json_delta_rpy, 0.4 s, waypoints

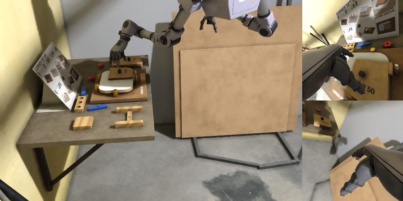R 385 -324 207, 0 -1 -100, 100 8 0, 96, tips 15 -12 123, 26 105 124, 5 106 126, -11 40 66, -27 38 59. L 556 328 128, -2 2 -100, 5 -100 -2, 69, tips 15 11 124, 26 -102 125, 5 -44 74, -11 -40 66, -27 -38 59. Base. Camera -938 1358 876, 66 -56 -50, -67 -74 -5

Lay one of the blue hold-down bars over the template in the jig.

{"right": {"position": {"x": -0.3, "y": 0.1, "z": -0.1}, "thumb": {"thumb_x": 0.7, "thumb_y": -0.5, "thumb_z": 0.3}, "index": {"index_x": 0.1, "index_y": -0.3, "index_z": 0.6}, "middle": {"middle_x": 0.0, "middle_y": -0.8, "middle_z": 0.2}, "ring": {"ring_x": -0.1, "ring_y": 0.0, "ring_z": 0.1}, "little": {"little_x": -0.3, "little_y": -0.1, "little_z": 0.1}}, "left": {"position": {"x": -27.8, "y": 50.7, "z": -14.8}, "rotation": {"roll": -0.3, "pitch": -0.3, "yaw": -19.3}, "grip": 0.49, "thumb": {"thumb_x": 0.0, "thumb_y": -17.1, "thumb_z": 0.8}, "index": {"index_x": -1.1, "index_y": 13.1, "index_z": -0.1}, "middle": {"middle_x": 0.0, "middle_y": 0.0, "middle_z": -0.3}, "ring": {"ring_x": -0.3, "ring_y": -0.7, "ring_z": -0.8}, "little": {"little_x": -0.2, "little_y": 0.1, "little_z": 0.0}}}
